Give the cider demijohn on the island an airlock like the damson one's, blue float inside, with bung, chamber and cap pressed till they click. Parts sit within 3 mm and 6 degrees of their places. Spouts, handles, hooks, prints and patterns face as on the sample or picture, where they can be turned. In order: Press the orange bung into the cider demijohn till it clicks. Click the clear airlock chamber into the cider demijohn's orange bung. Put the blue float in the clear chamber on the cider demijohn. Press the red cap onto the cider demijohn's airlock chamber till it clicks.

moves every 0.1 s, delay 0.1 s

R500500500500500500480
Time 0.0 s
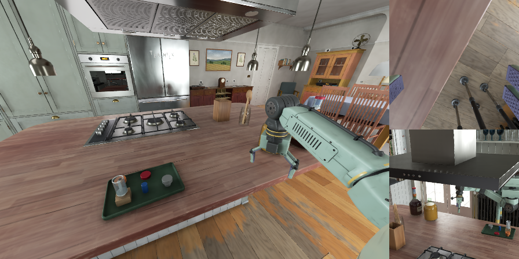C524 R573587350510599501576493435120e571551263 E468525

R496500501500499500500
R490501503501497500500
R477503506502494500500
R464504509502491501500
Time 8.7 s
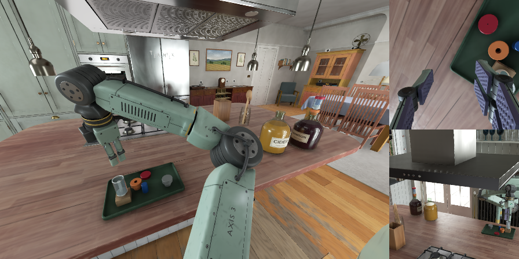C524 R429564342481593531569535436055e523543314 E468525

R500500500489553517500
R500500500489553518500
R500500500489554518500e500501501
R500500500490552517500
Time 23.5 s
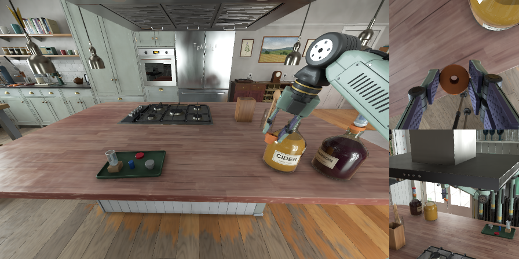C528 R571553350489597522584521450038e586546261 E521528

R543470523504505483500
R540473519504504485500
R534477516503503487500
R525483512503503490500
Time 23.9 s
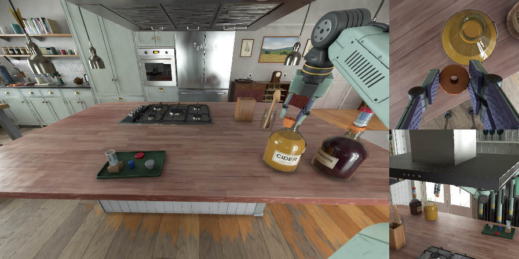C528 R588541359511596527584506447038e579537269 E521528

R516489507502502494500
R508495503501501497500
hold
hold
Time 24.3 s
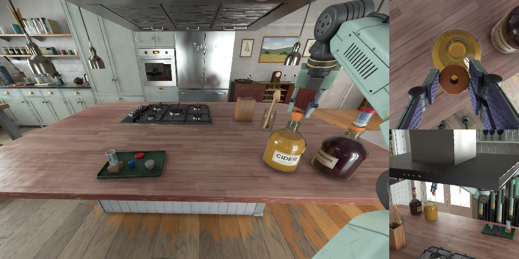C528 R594537361518594528583500445038e575534272 E521528

hold
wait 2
R503500504
R507500508
R512501515
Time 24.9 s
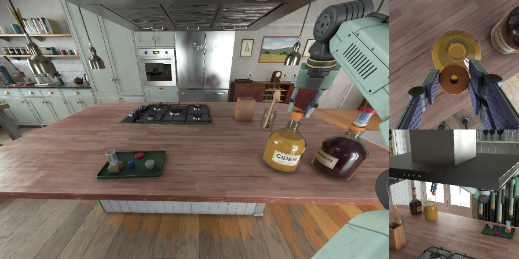C528 R594537362519594529583500445038e575534273 E521528

R516503519
R515507518
R510510512
R505510505e502503499
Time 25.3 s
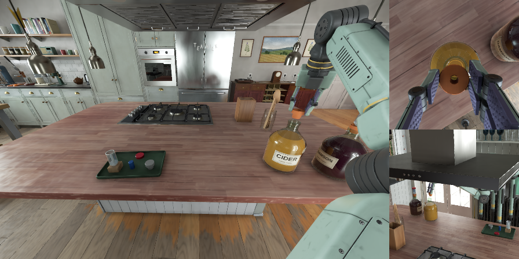C528 R600539369518594528583501445038e572535281 E521528

R501509501
R500507500
R500508500
R500509500
